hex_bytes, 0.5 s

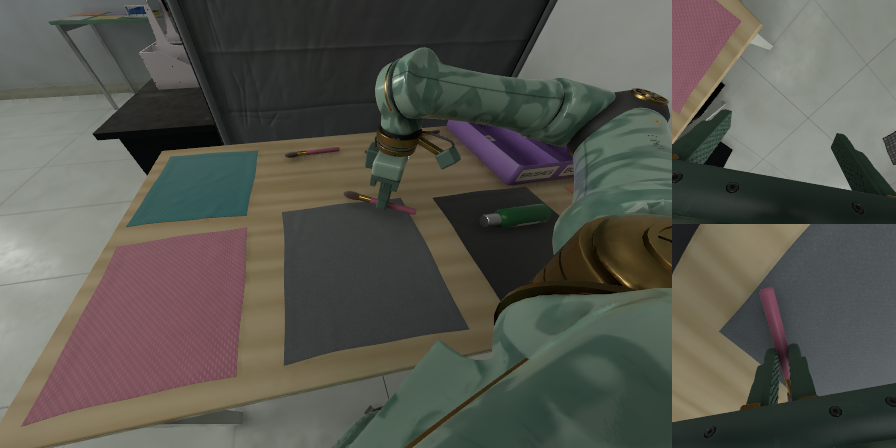R 98 321 347, -1 100 0, -38 0 -93, 12. L -541 158 11, 0 100 0, -76 0 -65, 110. Base. Head -40 49. Camera 370, 0 75 66, 100 0 0

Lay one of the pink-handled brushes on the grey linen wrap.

6E19327FF8057EE406FF2800800800800800800000800800800800800
